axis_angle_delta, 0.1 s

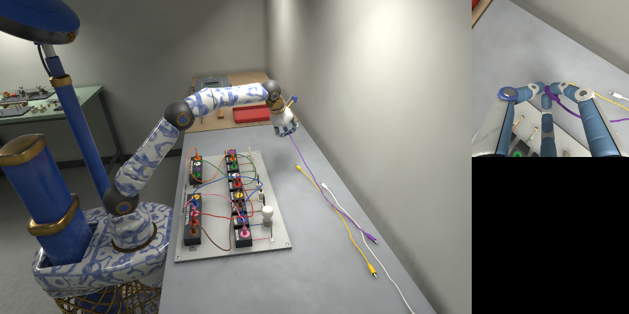R 687 278 169, 35 37 -86, 14 -93 -34, 12, tips 0 -19 146, 10 1 144, -12 -1 145. Base. Camera 413 -753 702, 4 85 -52, 99 -9 -7

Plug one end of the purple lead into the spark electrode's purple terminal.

position: -5.8 2.4 1.8; rotation: -0.76 -0.27 0.59 21.0; gripper: 0.0; index: -1.8 -0.4 -0.9; middle: 2.1 -0.2 -1.1
